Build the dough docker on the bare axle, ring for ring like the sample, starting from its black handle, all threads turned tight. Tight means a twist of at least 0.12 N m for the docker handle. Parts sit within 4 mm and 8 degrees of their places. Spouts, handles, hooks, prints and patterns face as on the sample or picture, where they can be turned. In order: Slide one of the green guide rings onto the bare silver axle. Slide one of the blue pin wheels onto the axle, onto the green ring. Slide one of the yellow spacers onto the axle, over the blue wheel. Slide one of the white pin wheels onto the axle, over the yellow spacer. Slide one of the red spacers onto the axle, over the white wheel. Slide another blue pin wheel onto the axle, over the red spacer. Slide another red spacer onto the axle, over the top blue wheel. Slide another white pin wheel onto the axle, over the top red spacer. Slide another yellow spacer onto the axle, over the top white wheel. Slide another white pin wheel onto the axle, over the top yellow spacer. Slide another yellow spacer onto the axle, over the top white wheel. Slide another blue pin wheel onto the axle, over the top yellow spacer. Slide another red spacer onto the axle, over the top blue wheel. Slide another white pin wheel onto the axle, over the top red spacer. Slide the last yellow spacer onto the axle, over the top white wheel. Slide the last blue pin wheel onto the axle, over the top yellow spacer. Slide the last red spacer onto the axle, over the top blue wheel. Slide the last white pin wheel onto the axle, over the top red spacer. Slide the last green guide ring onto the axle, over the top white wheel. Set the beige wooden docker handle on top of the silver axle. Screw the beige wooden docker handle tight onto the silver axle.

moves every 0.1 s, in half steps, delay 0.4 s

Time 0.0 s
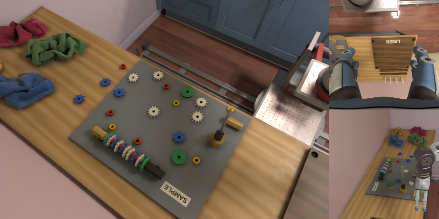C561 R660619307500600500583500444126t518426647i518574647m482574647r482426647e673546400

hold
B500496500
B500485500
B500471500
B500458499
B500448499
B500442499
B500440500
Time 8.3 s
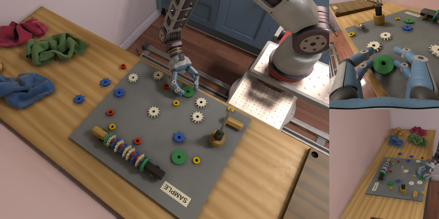C561 R522705380530542415406500467040t518472647i518529647m482532647r482465647e541592425

R503460497
R507442489
R513426472
R519418457
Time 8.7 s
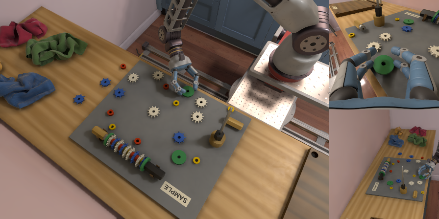C561 R522704380530543415406500467030t518476646i518523645m482531647r482466647e542591425

R522414450
R525414448
R525416446
R525416446
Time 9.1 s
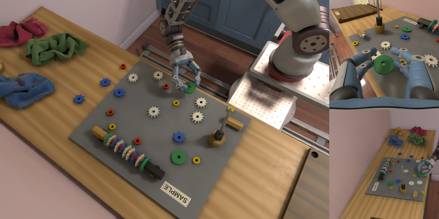C561 R523692377530543415406500467029t518477645i518522645m482531647r482466647e549582421

R525416446
R525416446
R526420444
R527420441
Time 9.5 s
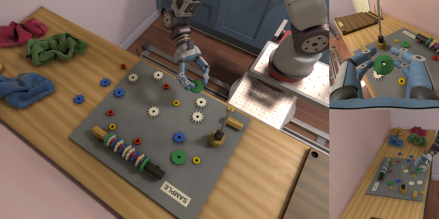C561 R528674366529543415406500467029t518477645i518522645m482531647r482466647e562567413

R530424437
R530428433
R533436430
R534446426
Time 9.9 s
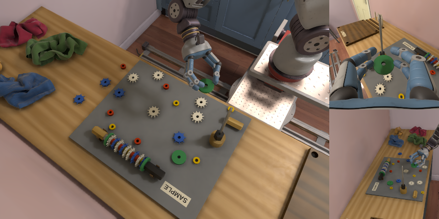C561 R534656354529543415406500467029t518477645i518522645m482531647r482466647e577556405

R532466427498500500500
R528486437
R521498456
R513502472
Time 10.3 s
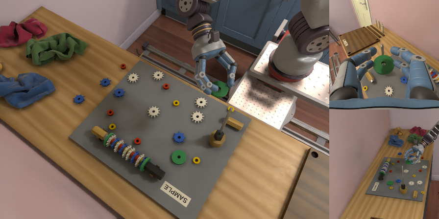C561 R542638337530543415406500467029t518477645i518522645m482531647r482466647e596549399

hold
R501502496
hold
hold
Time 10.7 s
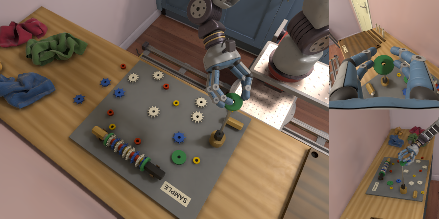C561 R547635326530543415406500467029t518477645i518522645m482531647r482466647e599548397

hold
R497508503
R495518505
R495528503
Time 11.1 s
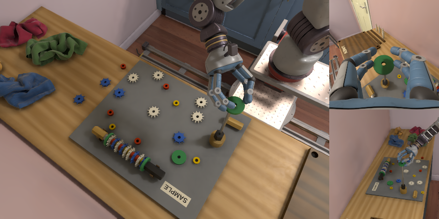C561 R547636324530543414406500467029t518477645i518522645m482531647r482466647e599548396

R498536501
R498542500
R498548500
R500566500
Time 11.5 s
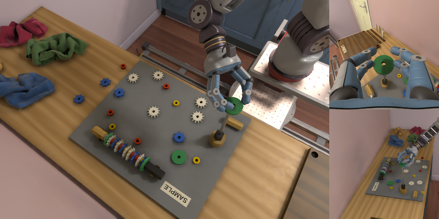C561 R547639325530542414406500467029t518477645i518522645m482531647r482466647e596549396

R500584500
R499596498
R500600498
R500600498
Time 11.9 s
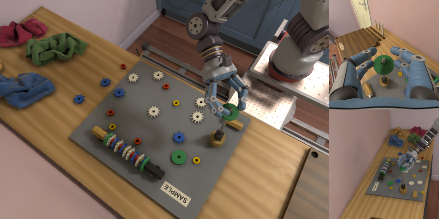C561 R547648325530542414406500467029t518477645i518522645m482531647r482466647e591551394

R500594500
R500576500
R500554500
R498536500t500496501i500504501m500496499r500505499
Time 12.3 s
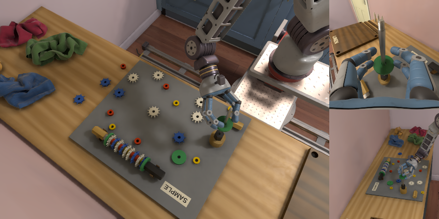C561 R547670325530542414406500467029t518477645i518522645m482531647r482466647e575559390

R498524500t500489501i500512501m500503499r500499499
R500512500t500485501i500517501m500508500r500495500
Rt500487500m500509500r500495500
Rr500495500
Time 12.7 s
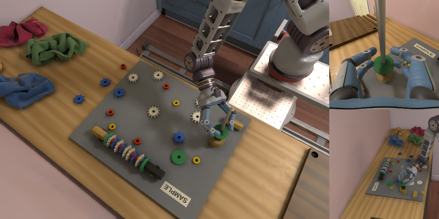C561 R547685325530542415406500467029t518477645i518522645m482531647r482466647e562568387

Rt500497500m500503500r500498500
hold
hold
R498498510
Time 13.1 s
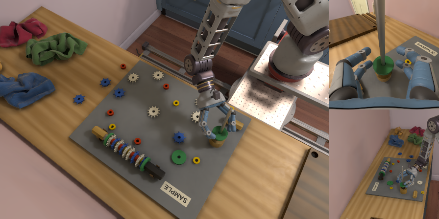C561 R547687325530543415406500467061t518461646i518538646m482539647r482461647e559571386

R490496522
R479494542
R465498551t500502500i500498500m500498500r500502500
R441510533500498500500t500505500i500495500m500495500r500505500
R417528505500496500500
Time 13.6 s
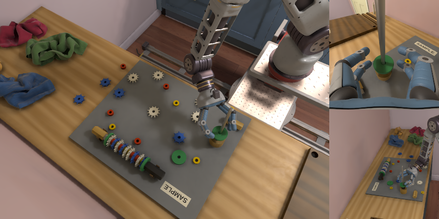C561 R546686327530543415406500467062t518460647i518539646m482540647r482460647e559570388

R405536485500496500500t500505500i500495500m500495500r500505500
R407538477500496500500t500505500i500496500m500495500r500505500
R417534478500496500500i500494499m500494499r500506499
R432528482t500501500i500499500m500499500r500501500
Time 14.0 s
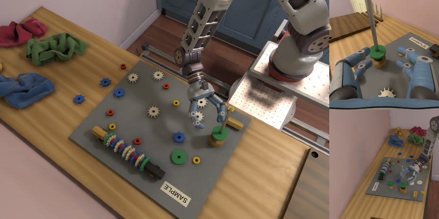C561 R536688334531543415406500466057t518463647i518537646m482537647r482462647e556573393

R452520486500500502500t500502500i500498500m500497500r500503500
R471512491t500501500i500501501m500501501r500500501
R486504497500500500500t500501500
Rt500499500m500501500
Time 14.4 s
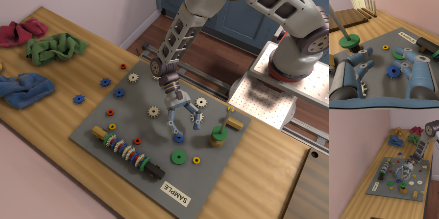C561 R517695329534542416407500463046t518468647i518531646m482531646r482468646e544586390

hold
hold
hold
R500508500
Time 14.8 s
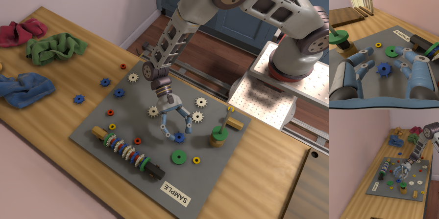C561 R511698328534542416407500462046t518469647i518532647m482532647r482469647e541591389

R500518500502500500500
R500530500504502501500
R501534502503502503500
R501530502
R500520500502500500500
R498510500
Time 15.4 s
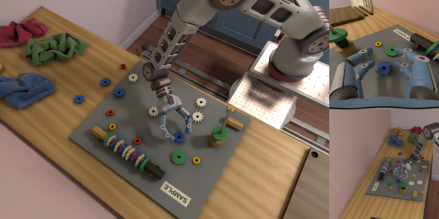C561 R512700328534543416407500462047t518468647i518532647m482532647r482469647e540592389

hold
R500504500
hold
Rt500502500i500498500m500498500r500502500
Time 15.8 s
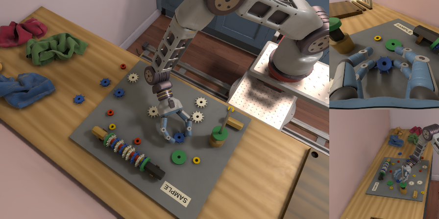C561 R512706328533545417407500463047t518468647i518532647m482532647r482468647e538596388

R500504500498500501500t500505500i500495500m500495500r500506500
R500502502494500499500t500509500i500491500m500491500r500509500
Rt500510500i500489500m500489500r500513500
Rt500504500i500493500m500493500r500510499
Rt500503499i500495499m500494499r500508498
R499502498500500502500t500502499i500497498m500494498r500508497
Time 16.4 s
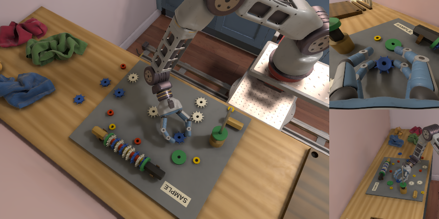C561 R512706328533544417407500463044t518470647i518530647m482530647r482468647e538596388

hold
Rm500495498r500508498
R500498500
R500496500
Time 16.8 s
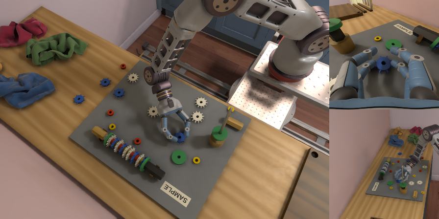C561 R512706328534542416407500463027t518478646i518521647m482524647r482472648e537597389

R500488500
R500478500
R502458500
R502440500
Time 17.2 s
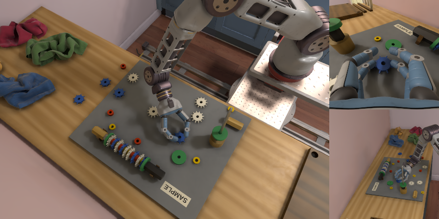C561 R512706328534542416407500463022t518480646i518519645m482524646r482473647e537596389

R506420499500498500500
R511408498500496500500
R517400498500496500500
R519400498500496500500
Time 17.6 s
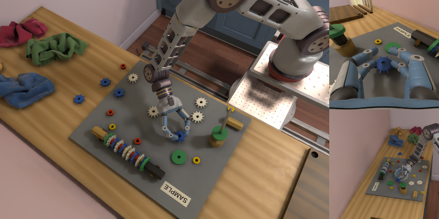C561 R512701328533542416407500463022t518480646i518519645m482524647r482474647e540593389

R525402498500494500500
R530404497500492498500
R534404496499490498500
R538406497498490500500
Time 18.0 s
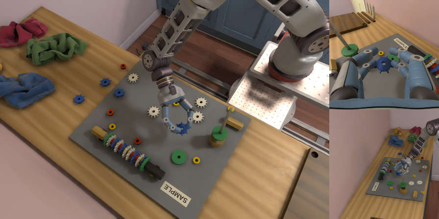C561 R514681328535543416408499462022t518480646i518519645m482524647r482474647e550579390

R544408496500490500500
R550412496500490500500
R561422494500490500500
R570436492500490500500
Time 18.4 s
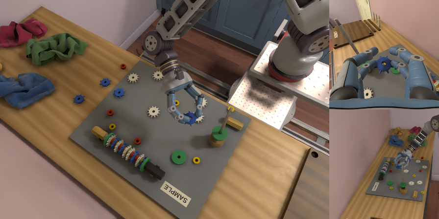C561 R520660327539543418410500457022t518480646i518519645m482524647r482474647e563567391

R572462493499490498500
R565486493498492500500
R548498495500494500500
R530502497
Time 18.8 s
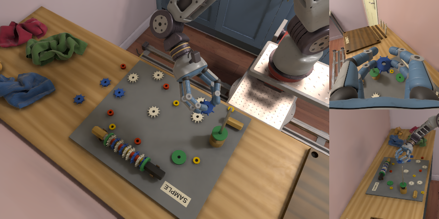C561 R531641327544543421413499451022t518480646i518519645m482524647r482474647e578557392

R511504498
R504500501
hold
R500500500
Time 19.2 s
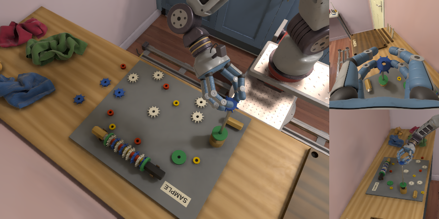C561 R545636325549543424416499446022t518480646i518519645m482524647r482474647e588552393

hold
hold
hold
hold
